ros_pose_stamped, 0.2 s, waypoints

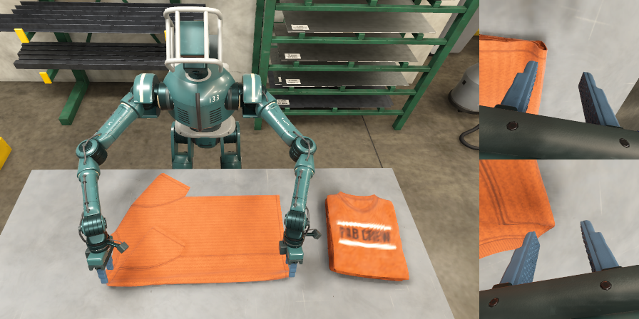R 688 -303 892, 40 1 -91, 91 1 40, 48. L 682 329 892, 39 1 -92, 92 1 39, 48. Base. Camera 1049 108 1974, -62 4 -79, 3 100 3
right_pose: {position: {x: 0.6884, y: -0.3033, z: 0.8923}, orientation: {x: 0.689, y: 0.695, z: 0.148, w: 0.144}}
right_gripper: {position: 0.0481}
left_pose: {position: {x: 0.6824, y: 0.3288, z: 0.8924}, orientation: {x: 0.689, y: 0.697, z: 0.142, w: 0.138}}
left_gripper: {position: 0.0481}
base: {forward: 0.0000, left: 0.0000, turn_left: 0.000}

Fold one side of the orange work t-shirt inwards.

right_pose: {position: {x: 0.6860, y: -0.3034, z: 0.9014}, orientation: {x: 0.689, y: 0.696, z: 0.145, w: 0.141}}
left_pose: {position: {x: 0.6804, y: 0.3293, z: 0.9013}, orientation: {x: 0.689, y: 0.698, z: 0.139, w: 0.136}}
base: {forward: -0.0007, left: 0.0000, turn_left: 0.000}
